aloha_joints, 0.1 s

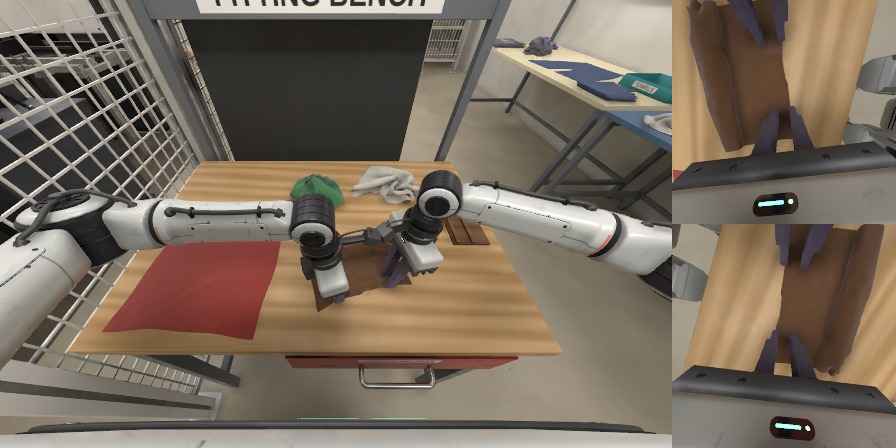R joints 69 41 -81 109 78 -83 -39, 409 -130 875, -4 14 -99, 97 26 0, 21. L joints 74 21 -90 109 72 -81 14, 372 -2 875, 4 -13 -99, -97 -26 0, 21. Torso joints 401. Base. Head 0 49. Camera 148 0 1367, 66 0 -75, 0 -100 0
[1.285, 0.358, -1.579, 1.898, 1.250, -1.420, 0.236, 0.16, 1.197, 0.722, -1.421, 1.895, 1.367, -1.456, -0.687, 0.16, 0.401, 0.000, 0.000, 0.000, -0.001, 0.850]

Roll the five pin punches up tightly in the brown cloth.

[1.284, 0.358, -1.579, 1.890, 1.250, -1.418, 0.229, 0.08, 1.197, 0.718, -1.421, 1.886, 1.367, -1.454, -0.693, 0.08, 0.401, 0.000, 0.000, 0.000, -0.001, 0.849]
